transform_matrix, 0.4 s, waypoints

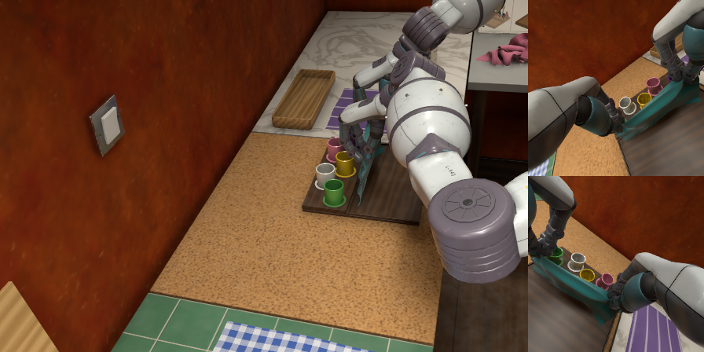R 670 -329 139, 3 0 -100, 100 -4 3, 0, tips 21 45 155, 34 60 154, 8 61 154. L 688 -142 148, 3 -1 -100, -97 24 -4, 0, tips 20 -45 155, 33 -59 154, 9 -60 154. Camera 625 1017 916, 21 -79 -58, -98 -18 -10
right matrix: 0.038 0.999 0.029 0.670 0.999 -0.038 0.003 -0.329 0.004 0.029 -1.000 0.139; gripper: 0.000; thumb: 0.021 0.045 0.155; index: 0.034 0.060 0.154; middle: 0.008 0.061 0.154
left matrix: -0.236 -0.971 0.033 0.688 -0.972 0.236 -0.015 -0.142 0.006 -0.036 -0.999 0.148; gripper: 0.000; thumb: 0.020 -0.045 0.155; index: 0.033 -0.059 0.154; middle: 0.009 -0.060 0.154

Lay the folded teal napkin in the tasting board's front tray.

right matrix: 0.037 0.999 0.029 0.596 0.999 -0.038 0.004 -0.317 0.005 0.029 -1.000 0.078; thumb: 0.023 0.068 0.148; index: 0.031 0.054 0.151; middle: 0.008 0.054 0.151
left matrix: -0.236 -0.971 0.035 0.623 -0.972 0.235 -0.014 -0.132 0.006 -0.037 -0.999 0.082; gripper: 0.001; thumb: 0.023 -0.068 0.148; index: 0.032 -0.053 0.152; middle: 0.008 -0.053 0.151
